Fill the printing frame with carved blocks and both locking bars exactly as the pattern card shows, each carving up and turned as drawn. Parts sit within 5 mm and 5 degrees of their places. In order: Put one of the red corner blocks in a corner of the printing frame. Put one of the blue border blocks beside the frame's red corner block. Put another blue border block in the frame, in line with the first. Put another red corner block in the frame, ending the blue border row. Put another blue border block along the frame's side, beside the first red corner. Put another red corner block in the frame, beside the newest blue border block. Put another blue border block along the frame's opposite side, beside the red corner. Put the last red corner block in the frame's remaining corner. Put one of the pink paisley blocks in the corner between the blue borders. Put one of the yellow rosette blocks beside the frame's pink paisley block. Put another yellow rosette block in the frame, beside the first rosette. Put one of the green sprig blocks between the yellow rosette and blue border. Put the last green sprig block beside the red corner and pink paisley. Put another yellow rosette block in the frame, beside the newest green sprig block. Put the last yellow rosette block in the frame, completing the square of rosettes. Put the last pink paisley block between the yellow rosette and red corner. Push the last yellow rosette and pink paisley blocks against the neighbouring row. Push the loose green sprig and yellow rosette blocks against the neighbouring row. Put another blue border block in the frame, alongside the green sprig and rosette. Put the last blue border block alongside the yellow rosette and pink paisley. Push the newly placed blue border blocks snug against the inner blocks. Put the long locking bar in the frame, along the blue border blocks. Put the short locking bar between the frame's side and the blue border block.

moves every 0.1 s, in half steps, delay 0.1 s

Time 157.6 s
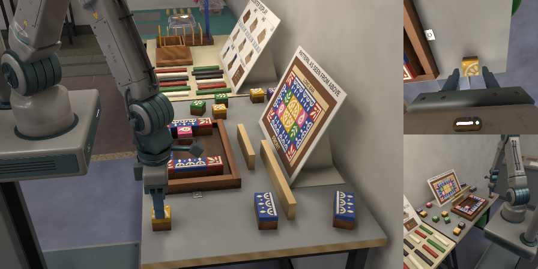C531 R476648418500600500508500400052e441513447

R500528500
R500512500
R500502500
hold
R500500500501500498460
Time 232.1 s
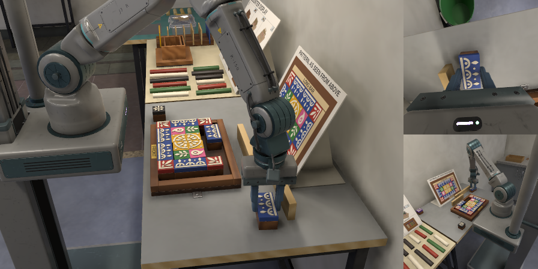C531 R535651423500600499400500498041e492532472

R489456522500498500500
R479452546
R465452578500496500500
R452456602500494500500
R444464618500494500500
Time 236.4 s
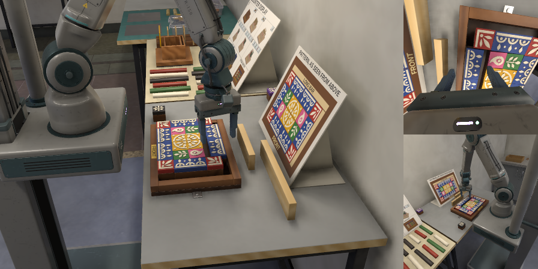C531 R511640482501600500412501453074e466507499

R516500524500404500500
R516502524500404500500
R516504524500406500500
R515508523500412500500
R513508519500422500500
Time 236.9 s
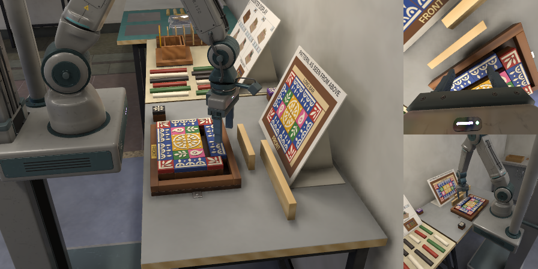C531 R515641488501600500476500403074e468508495

R510508513500444500500
R506506508500468500500
R503504503500486500500
hold
R500500500
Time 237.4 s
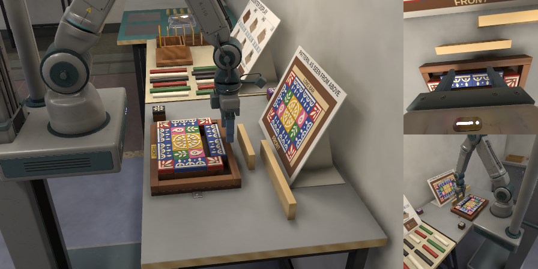C531 R517642491501600500512500401074e470509494

hold
R500502500
R498512499
R498524499
R497530500
R497530500
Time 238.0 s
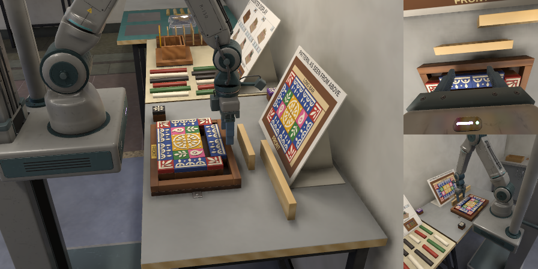C531 R517645491501600500512500401074e473511494

R490520499
R483508498
R480500499
R480500499
R484500497
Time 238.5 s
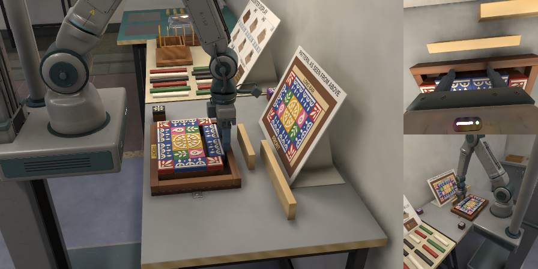C531 R514649490501600500512500401074e473511493

R491500498
R497498500
R502498501
hold
hold
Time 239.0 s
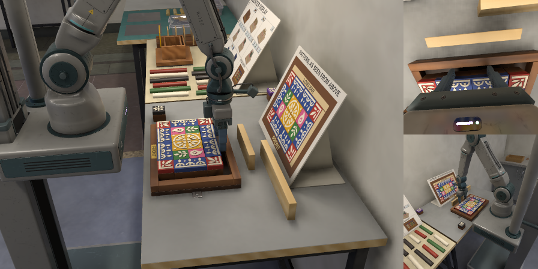C531 R512649490501600500512500401074e473511493

hold
R501486498
R501474498
R503462500500502500500
R505460497500508500500
R517468486500526500500
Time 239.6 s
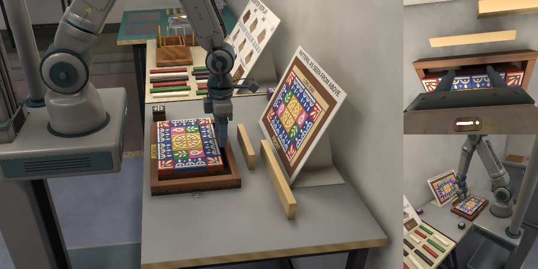C531 R513643490501600500511500401074e468507493

R531484474500546500460
R549496461502568501460
R562500453500584500460
R568500445500592500500
R570500446500594500500
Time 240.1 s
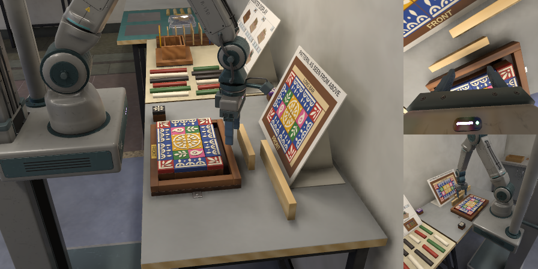C531 R523640481500600500458500409074e473511494

R569500444500596500500
R568500445498594499475
R563500451498588499500
R554500459500576500500
R537500469500554500500
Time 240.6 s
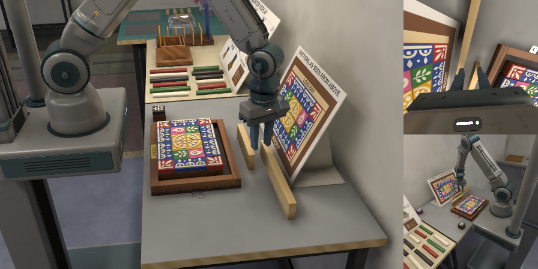C531 R540640468500600500405500468028e484521496

R523500480498532499500e516518509
R509500492500514497500e506510508
R504500498e502504504
R501500498500500500500
R500498500
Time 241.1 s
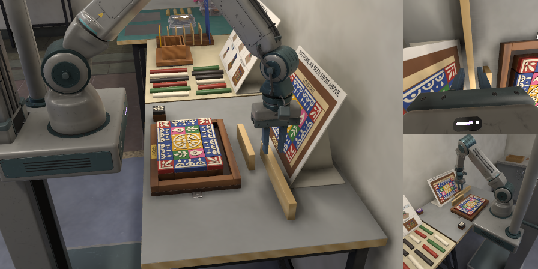C531 R545640465501600500401501488028e486524497

R499500502500500500500
R500500497
R503504479
R505508460
R505512449
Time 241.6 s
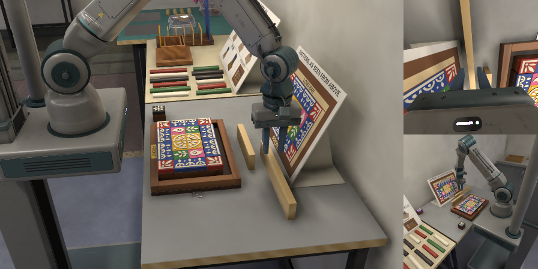C531 R545640462501600500401501488028e487525495

R503512450
R503518469
R502524489
R500526500
R500522500
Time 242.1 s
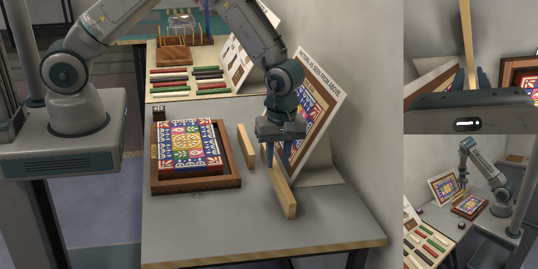C531 R546645454501600500401501488028e491528491

R500512500
R500506500
hold
R498500499500500500472
hold
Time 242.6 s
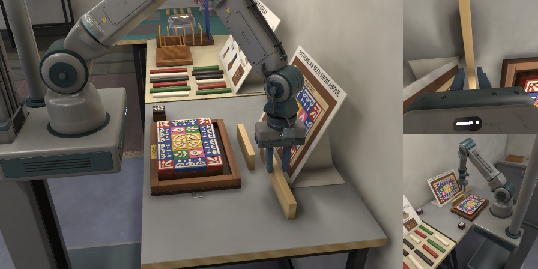C531 R546647454501600500401501488028e492529490

hold
hold
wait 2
R500480500
R500458500
R495438506
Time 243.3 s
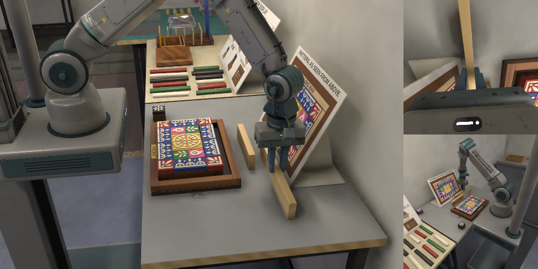C531 R546645454501600500401501488017e490527491

R487434515
R469438534
R449450551
R432468571
R423484581
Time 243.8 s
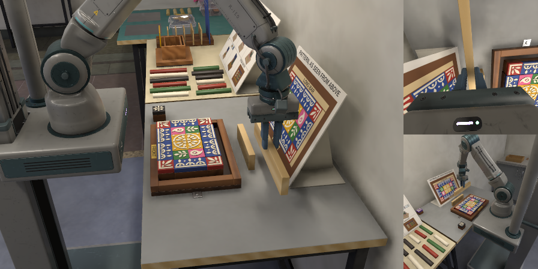C531 R538631462501600500401501488017e477515497

R417496584
R417502584
R422506578
R433506569
R453504549
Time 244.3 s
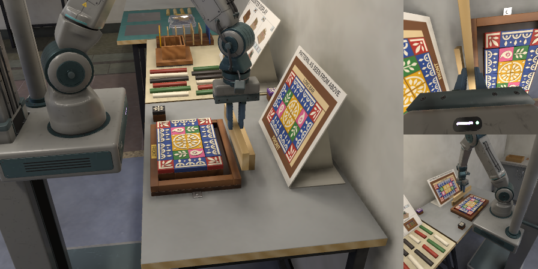C531 R518631483501600500401501488017e462506505

R472502529
R488502511
hold
hold
hold
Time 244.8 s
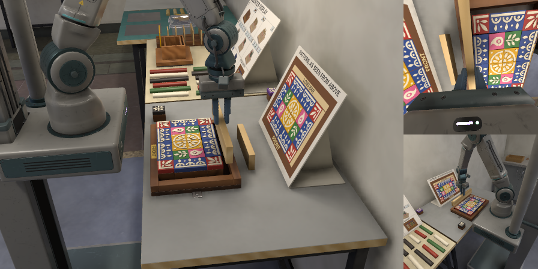C531 R513631488501600500401501488017e459505506

R502506501503500500500
R500514503507500501500
R500520500509500502500
R498522499509500502500
R496518499
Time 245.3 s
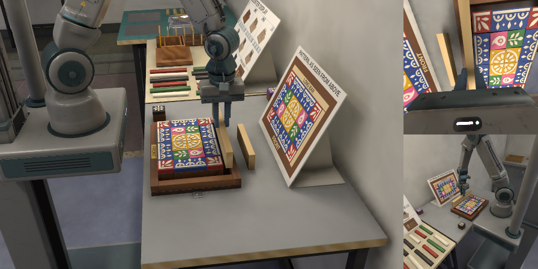C531 R513635488500600505401500488017e463506503

R493512499
R494512500
R497514500
R500512497
R501506493
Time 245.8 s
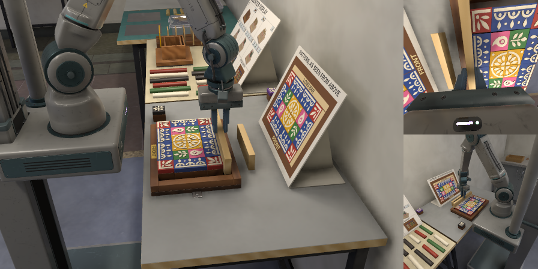C531 R512639488500600506401500488017e465508503

R500504494498500499500
R500506497496500499500
R499508502493500499500
R500510503493500499500
R500514503493500499500
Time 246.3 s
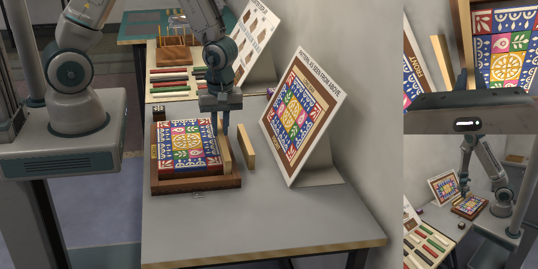C531 R512641488500600502401501488017e466509505

R499518502
R499518502
R500512500
hold
R500502500
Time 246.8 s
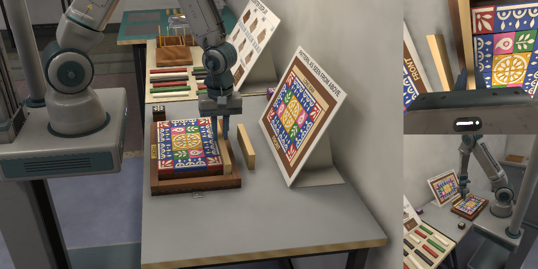C531 R512644488501600500401501488017e469511506

hold
hold
R500502500500500500515
R500502500500500500505
hold
hold
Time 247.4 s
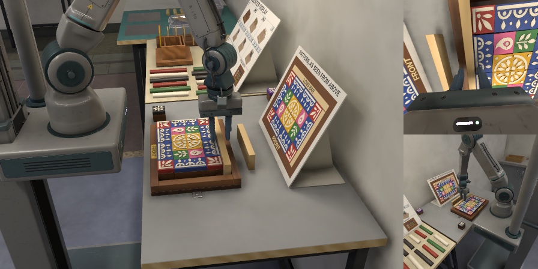C531 R512645488501600500401501488022e469511506

hold
hold
R500488500
R500478500
R507470501
R517472502500500500506
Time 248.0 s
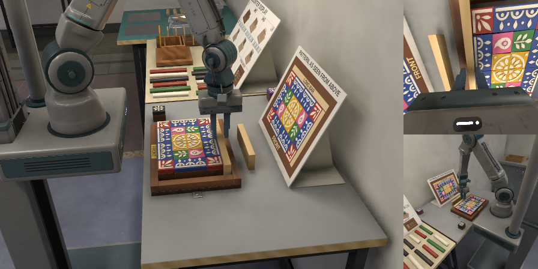C531 R512641488501600500401501488022e466509506

R539482504
R557494507
R570504507
R567506508
R550506506
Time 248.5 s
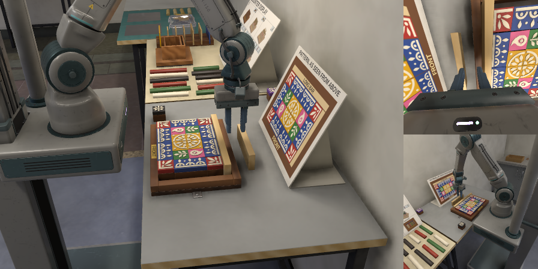C531 R526639490500600500401500488028e472514509

R530504502
R513502500
hold
hold
hold
R500514500
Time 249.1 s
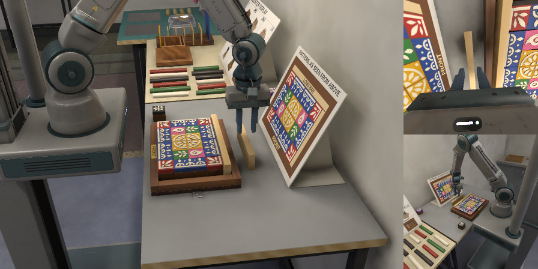C531 R530640490500600500401500488028e474516509

R500528500
R500536500
R498532499
R498522499
hold
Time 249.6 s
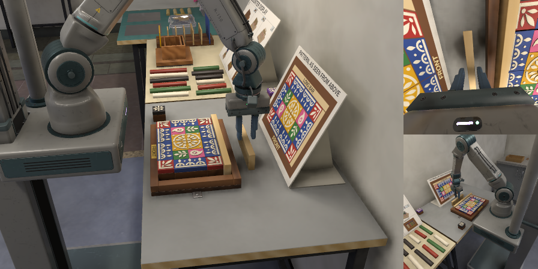C531 R530647490500600500401500488028e478519509

hold
hold
R500500500500500500472
hold
hold
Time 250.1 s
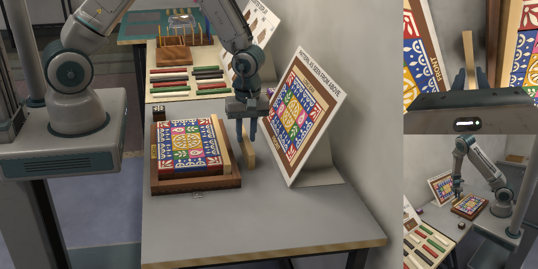C531 R530647490501600500401501488017e479519509

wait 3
R500480500
R500458500500502500500
R495436496500506500500
R488430487500514500500
R471434472500534500500
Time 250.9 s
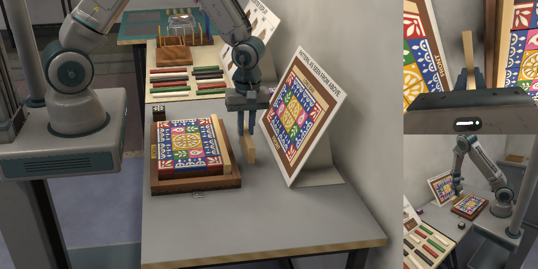C531 R529638489501600500400501491017e472513509

R454444455500554500500
R439464439500572500500e457472498
R429482432500584500500e467478495
R425496428499590502500
R423500426499592502500
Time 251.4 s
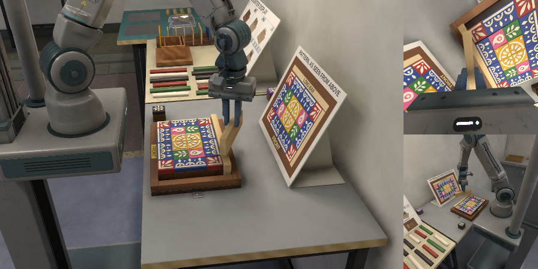C531 R516628476501600500411501546017e461506507

R423504424500590500500
R425504428500588500500
R431506433500582500500
R440506441499572502500
R457504458499552502500
